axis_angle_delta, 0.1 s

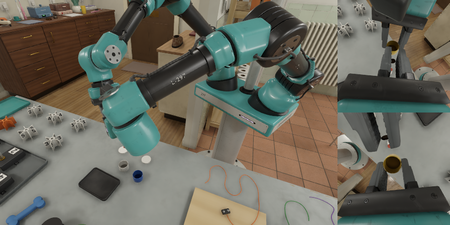R 726 -99 937, 4 37 -93, 99 -11 0, 31. L 733 -38 967, -11 -91 -39, -99 11 1, 13. Camera 894 404 1320, -52 -61 -60, -78 63 3

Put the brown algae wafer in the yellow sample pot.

right position: 0.0 0.0 0.0; gripper: 2.8
left position: -0.1 -1.0 -0.4; rotation: -0.98 0.17 -0.08 3.1; gripper: 1.3
